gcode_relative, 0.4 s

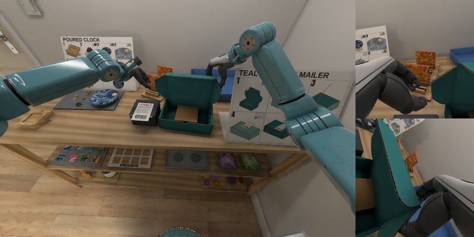R 649 -243 184, 6 -5 -100, 94 35 4, 55, tips 15 12 124, 21 81 125, 4 81 125. L 706 47 166, 13 -54 -83, -99 -14 -6, 24, tips 15 -27 124, 22 -66 125, 4 -66 125. Base. Camera 179 -12 484, 68 -10 -73, -14 -99 0

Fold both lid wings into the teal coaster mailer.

T1 G91 G1 X0.0 Y0.0 Z0.0 A0.0 B0.0 C0.0 S53.3
T1 M100 (thumb) -0.6 1.7 0.0
T2 G91 G1 X-1.0 Y-30.4 Z-1.1 A-0.6 B-0.3 C1.3 S20.3
T2 M100 (thumb) -0.1 -4.2 0.0
T2 M100 (index) -0.9 1.3 -0.2
T2 M100 (middle) 0.0 1.0 0.0
